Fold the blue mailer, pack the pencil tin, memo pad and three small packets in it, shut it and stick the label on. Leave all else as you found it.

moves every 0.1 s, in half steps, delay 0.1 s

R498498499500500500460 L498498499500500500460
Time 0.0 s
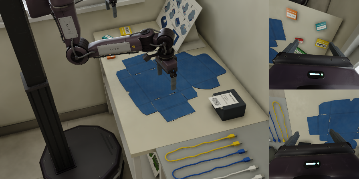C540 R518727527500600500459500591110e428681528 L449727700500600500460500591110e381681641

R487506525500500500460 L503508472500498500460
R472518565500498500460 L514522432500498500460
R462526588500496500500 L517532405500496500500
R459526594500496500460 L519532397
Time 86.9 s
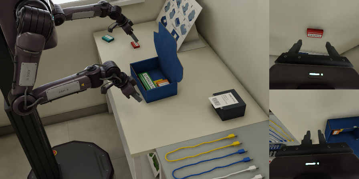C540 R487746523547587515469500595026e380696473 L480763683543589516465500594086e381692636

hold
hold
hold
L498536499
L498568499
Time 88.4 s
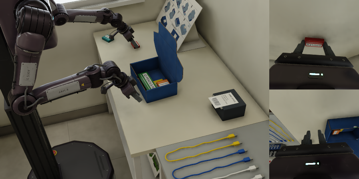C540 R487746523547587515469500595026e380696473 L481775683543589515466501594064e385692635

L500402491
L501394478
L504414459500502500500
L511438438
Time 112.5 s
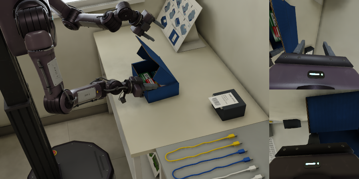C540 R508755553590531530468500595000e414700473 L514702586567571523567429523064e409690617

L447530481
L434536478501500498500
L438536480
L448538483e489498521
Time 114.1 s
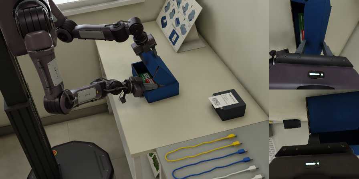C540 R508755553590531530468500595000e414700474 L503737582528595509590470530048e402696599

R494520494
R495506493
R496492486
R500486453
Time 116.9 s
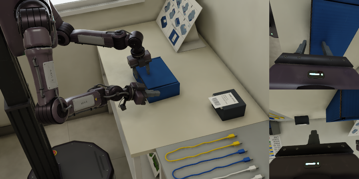C540 R510747530589534530468500595000e413691451 L491757578507600503595492531054e398698596

L497510501
hold
hold
L499504502
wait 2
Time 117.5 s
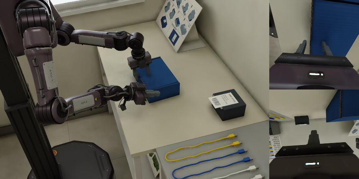C540 R510747530589534530468500595000e413691451 L491758578507600502595493531054e398698595

R498498504
hold
R499498502
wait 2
R523496487493496496500 L497480501
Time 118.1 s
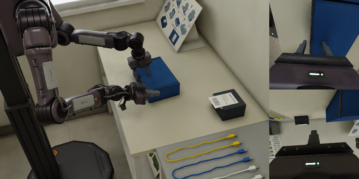C540 R510747531589534530468500595000e413691451 L491758578507600502595493531054e398697595

R548492474480492494500 L495458504
R554492468459486487500 L485456519
R548496469441478479500 L468472538499496497500
R544496474431474476500 L458486548499482481500
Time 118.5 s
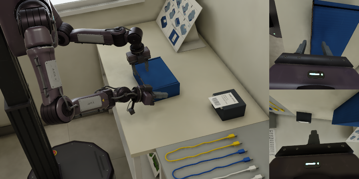C540 R520746525589534530461524589000e419688449 L489752580507600502595493531054e397698596

R544496474431474476500 L456494549496466466500
R544496474431474476500 L456496549492454460500
R546496473430474478500 L457496550490446460500
R547494471430474478500 L451498558487436473500
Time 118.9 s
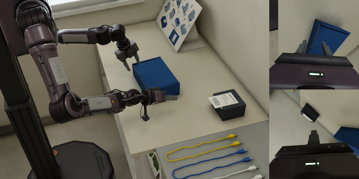C540 R530746519589534530455571554000e428684447 L479750591530595503578473557054e376703602

R546490473433476477500e544472494 L444500565483428486500
R539484478438476480500 L440500570479424493500
R529476484445480484500 L440498570479424493500
R512480491461486488500 L442492566477428488500
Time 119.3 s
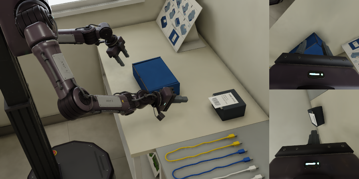C540 R540744513589534529463593505000e437678445 L468750605537592509533477592054e359702601

R501484498479492493500 L445484559477432483500
L457472547479440480500
R497496501498500499500 L470462534482448479500
L482468520486464483500e487484457
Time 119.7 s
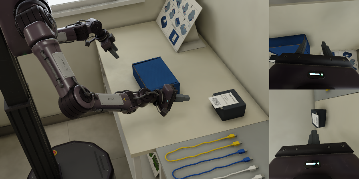C540 R541741512589535529467594490000e439675443 L457745617544589514483493598054e349698585

R499498502 L494478508492480489500e492492489
L498488504
L499496502498498499500
hold
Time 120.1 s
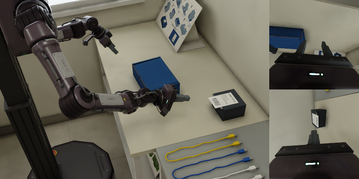C540 R541741513589535529467594489000e439675444 L456741618548587515469500595054e346695578

hold
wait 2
L496498503
hold
hold
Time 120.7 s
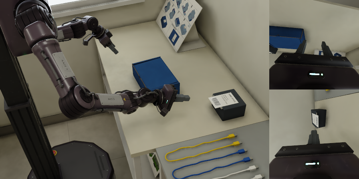C540 R541741513589535529467594490000e439675444 L456741618547587515469500595054e346696578

L497500501
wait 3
Le494504524
hold
hold
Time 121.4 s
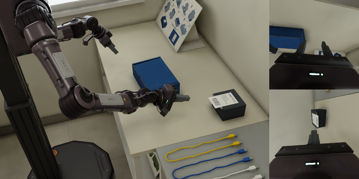C540 R541741512589535529467594490000e439675444 L456741618547587515469500595054e346696580

hold
R497498501
hold
hold
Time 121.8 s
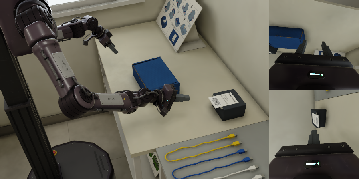C540 R541741513589535529467594490000e439675444 L456741618547587515469500595054e345696581

hold
B507503497
B519509493
L503502504500500500500 B531514488
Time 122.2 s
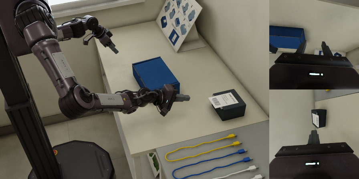C540 R542740512590534528467594490000e439675444 L457740619548587515470500595054e346696582

B539517485
B542518485
B538517486
B528513489
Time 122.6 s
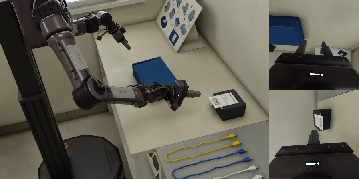C540 R556741519591535524466594491000e448675453 L476742628548587513474500597054e361696594

B514507494
hold
hold
hold
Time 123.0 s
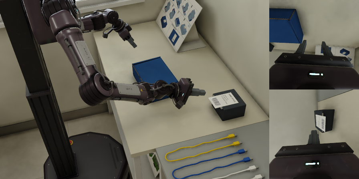C540 R559741519591534523467594492000e452674457 L481741630548587512476500597054e367695600

hold
hold
hold
hold
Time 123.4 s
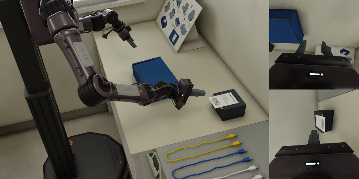C540 R559741519591535523466594492000e453675457 L481741630548587512475500597054e368696600

hold
hold
R497500501500500500526
R499508502
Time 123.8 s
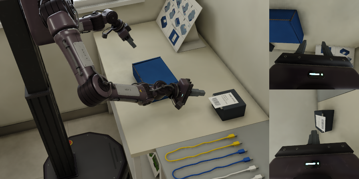C540 R559741519591534523467594492000e453675457 L481741630549587512476500597054e368696600

R497514501
R496516498
R496514500
R496508503
